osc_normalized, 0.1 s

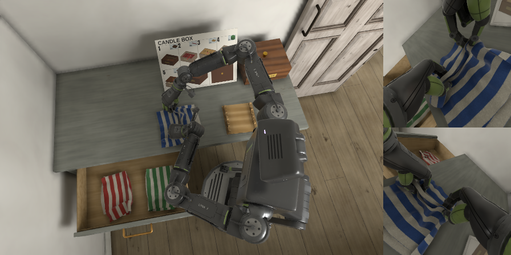R 497 -267 882, -10 10 -99, 73 69 0, 2, tips 16 42 123, 23 59 125, 7 58 125, -10 43 56, -22 42 51. L 443 -163 835, 0 -13 -99, -100 -5 0, 0, tips 16 -44 122, 23 -59 125, 6 -57 124, -10 -43 56, -22 -42 51. Base. Camera 242 251 2052, 11 -35 -93, -97 -25 -2

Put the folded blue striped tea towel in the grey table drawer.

[0.000, 0.000, 0.000, 0.000, 0.000, 0.000, 0.99, 0.000, 0.000, 0.000, 0.000, 0.000, 0.000, 0.000, 0.000, 0.000, 0.000, 0.000, 0.000, 0.000, 0.000, 0.000, 0.000, 0.001, 0.008, 0.000, 0.000, 0.000, 1.00, 0.000, 0.000, 0.000, 0.000, 0.000, 0.000, 0.000, 0.000, 0.000, 0.000, 0.000, 0.000, 0.000, 0.000, 0.000, 0.000, 0.000, 0.000]
